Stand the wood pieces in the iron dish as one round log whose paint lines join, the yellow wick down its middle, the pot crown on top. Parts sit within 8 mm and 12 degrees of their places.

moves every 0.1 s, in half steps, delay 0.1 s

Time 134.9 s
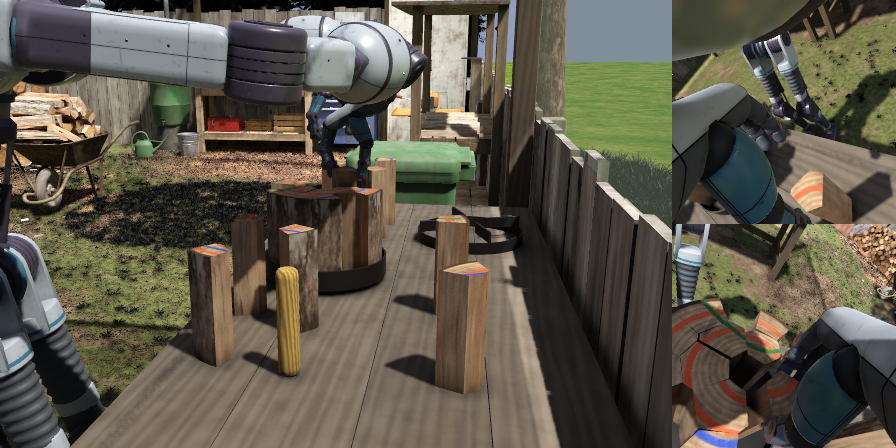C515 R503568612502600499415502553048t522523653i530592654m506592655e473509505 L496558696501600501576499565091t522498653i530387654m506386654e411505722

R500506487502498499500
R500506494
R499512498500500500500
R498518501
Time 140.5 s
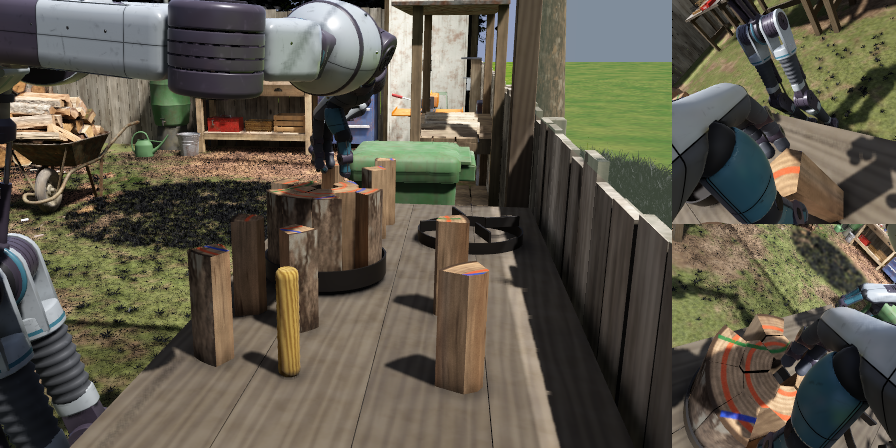C515 R495560585502600499467502594089t521503653i530612655m506612654e463503463 L496579696501600501574499567062t521485653i530404654m506401655e415492720

R477496425503568501500e437470393 L501502502t500496500i500504500m500505500
R477496427503566501500e435472407 Lt500496500i500504500m500505500
R481494430503562501500e438472419 Lt500496500i500499500m500505500
R479498433501560502500 Lt500496500m500505500
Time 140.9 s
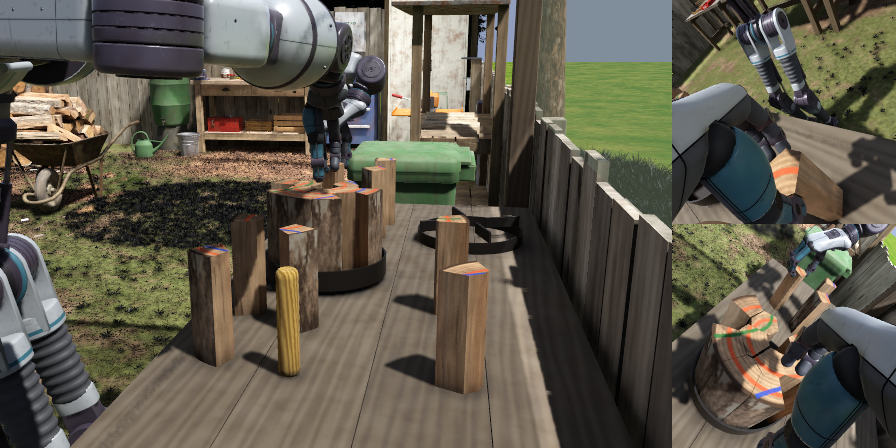C515 R491558569501600500517500599089t521503653i530612655m506612654e450497439 L496579696501600500574499567052t521480653i530409654m506407654e415492720

R480500435501562502500 Lt500495500m500505500
R479498433500562500500 Lt499500500m500505500
R478500429500560500500 Lt500501500m500505500
R477500421498554501500 Lt500498500m499500500
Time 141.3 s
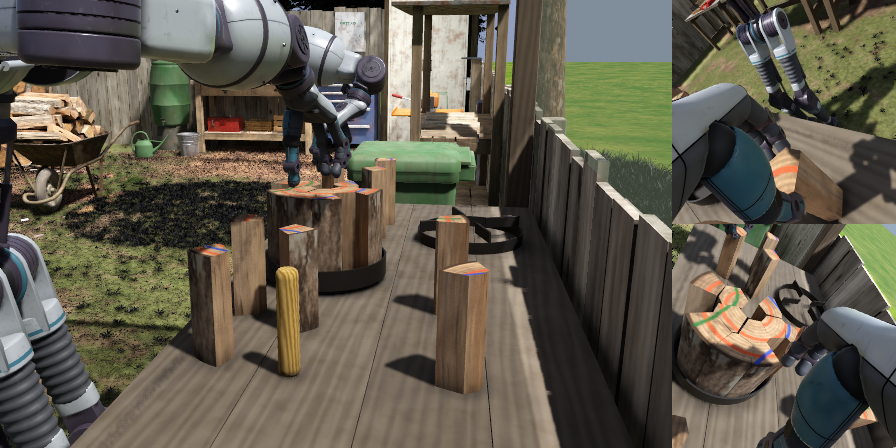C515 R486558554501600500559499581089t521503653i530612655m506612654e437494425 L496579696501600500574499567048t521478653i530406654m506413655e415492720

R474500412498546501500 Lt501484498i500508499m500503499
R476500419500530500500e430498449 Lt502471494i500517497m500507497
R483500442500512500500 Lt503465490i500522495m501512496
R491500469
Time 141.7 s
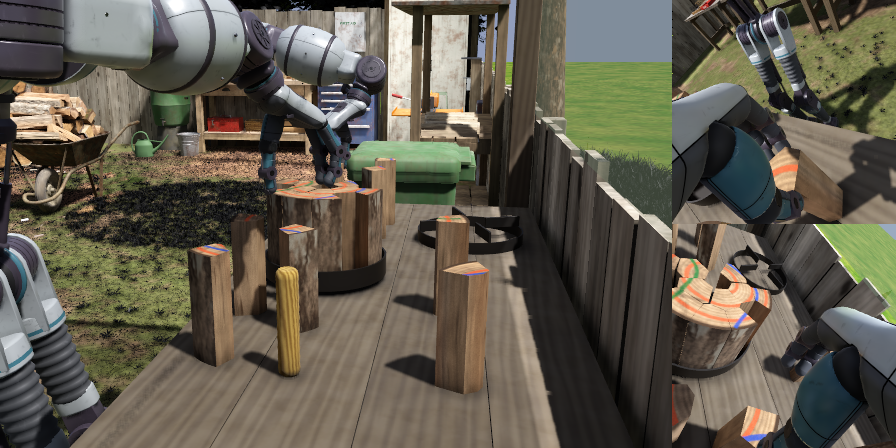C515 R481558537501600501579499561089t521503653i530612655m506612654e422495413 L496579696501600501574499567043t521474653i530408654m506413654e415492720

R497502491499500503500 Lt503466490i499524494m500514495
L501500502
hold
hold
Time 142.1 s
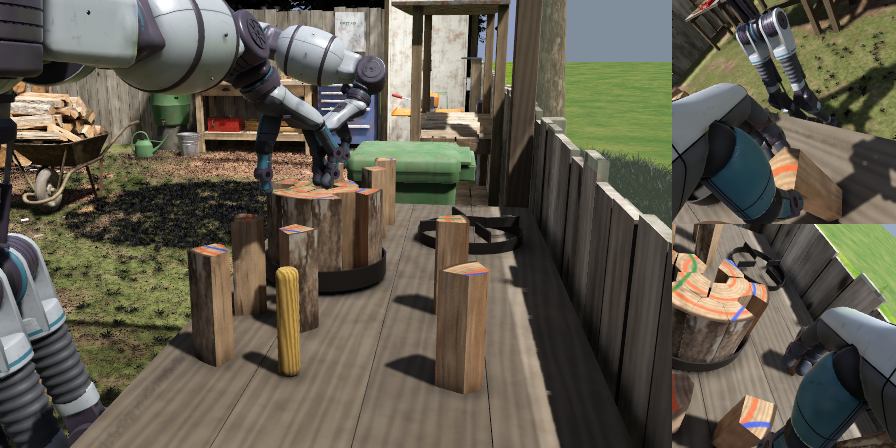C515 R480558535500600500580500561089t521503653i530612655m506612654e418495410 L496579696501600501574499567043t521474653i529408654m505414654e415492720

R499500498
hold
L500494500
L499482498
